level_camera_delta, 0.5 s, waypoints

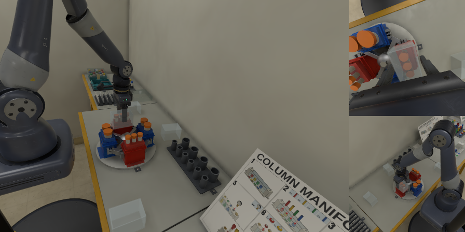R -187 430 690, -1 100 0, -51 0 86, 71. Base. Camera 1363, 7 50 86, 99 -15 0

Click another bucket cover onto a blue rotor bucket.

R500441520500500500500 B500500500
